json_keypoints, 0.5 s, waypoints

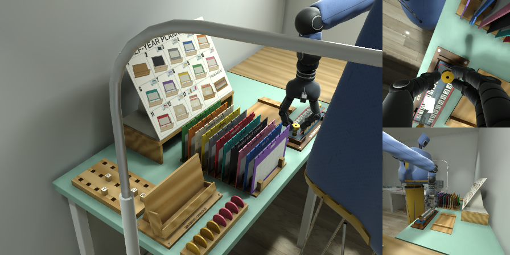R 539 -225 73, 0 1 -100, 74 67 0, 22, tips 0 -23 176, 15 20 177, -15 23 178. Base. Camera -278 716 856, 71 -44 -56, -53 -85 0
{"arm": {"points": [539.6, -226.5, 192.8, 523.7, -239.3, 72.7, 554.7, -211.4, 72.9], "thumb": [0.0, -22.7, 176.0], "index": [15.2, 20.2, 176.9], "middle": [-15.2, 22.9, 177.8]}, "base": [0.0, 0.0, 0.000]}

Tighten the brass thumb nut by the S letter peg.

{"arm": {"points": [540.4, -226.9, 211.1, 521.4, -242.8, 91.0, 558.7, -208.6, 91.2], "thumb": [0.0, -27.5, 176.0], "index": [15.2, 25.8, 178.0], "middle": [-15.2, 25.7, 177.9]}, "base": [0.1, 0.0, -0.001]}
